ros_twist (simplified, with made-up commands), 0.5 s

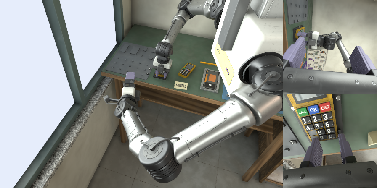R 271 -298 896, 0 0 -100, -93 37 0, 37. L 445 -81 1045, -12 -99 0, 0 0 100, 94. Base. Camera 433 661 1787, -3 -67 -74, -100 4 1

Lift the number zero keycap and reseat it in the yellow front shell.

right_twist: {linear: {x: -0.004, y: 0.003, z: -0.005}, angular: {x: 0.00, y: 0.00, z: 0.00}}
right_gripper: {position: 0.037}
left_twist: {linear: {x: 0.000, y: 0.000, z: 0.000}, angular: {x: 0.00, y: 0.00, z: 0.00}}
left_gripper: {position: 0.094}
cmd_vel: {linear: {x: 0.000, y: 0.000}, angular: {z: 0.000}}
